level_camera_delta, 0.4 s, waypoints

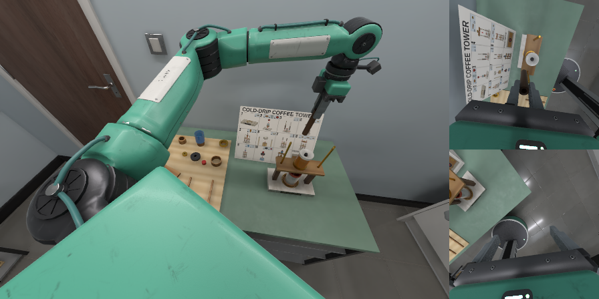R 511 326 67, 0 100 0, 78 0 -62, 110. L 308 313 434, 0 100 0, -14 0 -99, 19. Base. Head 38 49. Camera 1474, 0 76 65, 100 0 0

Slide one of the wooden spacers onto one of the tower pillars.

R500500500 L623508454500500499494 B500500500
